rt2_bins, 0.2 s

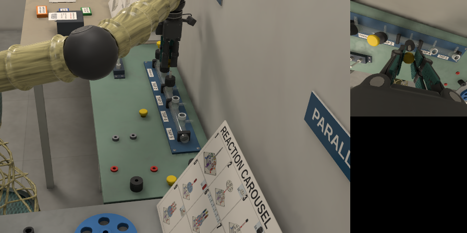R 733 58 167, -1 0 -100, 11 -99 0, 24. Camera 616 -1268 881, 9 81 -58, 100 -7 7

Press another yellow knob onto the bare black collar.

0 135 129 126 128 128 133 255
